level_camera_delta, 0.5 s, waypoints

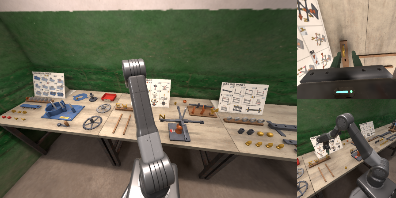R -94 619 734, 0 100 0, -12 0 -99, 33. Base. Head 7 38. Camera 736, 0 61 79, 100 0 0

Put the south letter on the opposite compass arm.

R487509515501500500500 B500500500 E499500
